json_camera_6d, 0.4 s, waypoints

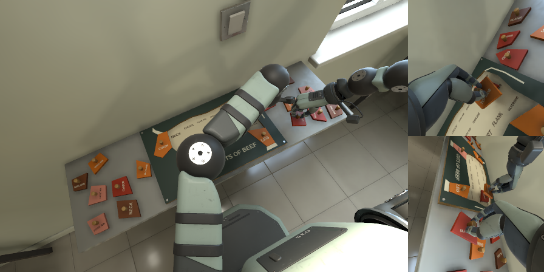R 330 -72 648, 7 41 91, -97 -17 16, 3, tips 12 28 105, 13 51 105, 6 37 60, -9 34 54. L 157 -109 666, 5 47 88, 21 86 -47, 2, tips 12 -28 105, 14 -47 105, 6 -37 60, -8 -34 54. Base. Camera 649, -6 -42 -91
{"right": {"position": [0.330, -0.072, 0.648], "rotation": [-0.221, 0.894, -0.390, -0.972, -0.172, 0.157], "gripper": 0.003, "thumb": [0.012, 0.028, 0.105], "index": [0.013, 0.051, 0.105], "middle": [0.006, 0.037, 0.060], "ring": [-0.009, 0.034, 0.054]}, "left": {"position": [0.157, -0.109, 0.666], "rotation": [0.976, -0.210, 0.061, 0.214, 0.857, -0.468], "gripper": 0.002, "thumb": [0.012, -0.028, 0.105], "index": [0.014, -0.047, 0.105], "middle": [0.006, -0.037, 0.060], "ring": [-0.008, -0.034, 0.054]}, "base": [0.000, 0.000, 0.000]}

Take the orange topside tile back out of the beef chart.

{"right": {"position": [0.271, -0.072, 0.652], "rotation": [-0.657, 0.704, -0.270, -0.749, -0.571, 0.335], "gripper": 0.000, "thumb": [0.013, 0.031, 0.104], "index": [0.013, 0.048, 0.105], "middle": [0.006, 0.037, 0.060], "ring": [-0.009, 0.034, 0.053]}, "left": {"position": [0.084, -0.078, 0.655], "rotation": [0.975, -0.215, 0.050, 0.214, 0.863, -0.457], "gripper": 0.000, "thumb": [0.012, -0.029, 0.104], "index": [0.014, -0.047, 0.105], "middle": [0.005, -0.037, 0.060], "ring": [-0.008, -0.034, 0.054]}, "base": [0.000, 0.000, 0.000]}
